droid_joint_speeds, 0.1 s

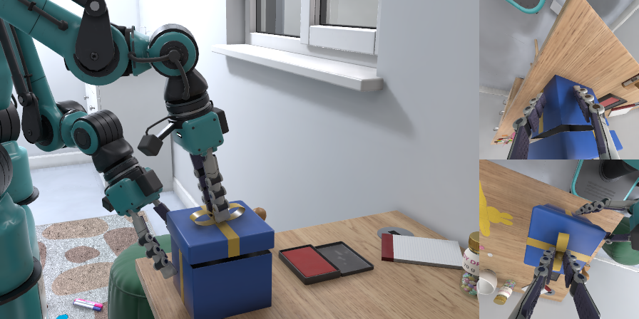R joints 13 -11 123 5 77 -20, 387 -240 162, 24 3 -97, -12 99 0, 17. L joints -52 20 162 -5 55 9, 332 -183 53, 40 -41 -82, 71 71 0, 58. Torso joints 26. Camera 152 -941 473, 35 89 -30, 93 -37 -1

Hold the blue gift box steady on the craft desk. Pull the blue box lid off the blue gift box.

[0.00, 0.00, 0.00, 0.00, 0.00, 0.00, 0.92, 0.00, 0.00, 0.00, 0.00, 0.00, 0.00, 0.50, 0.000]
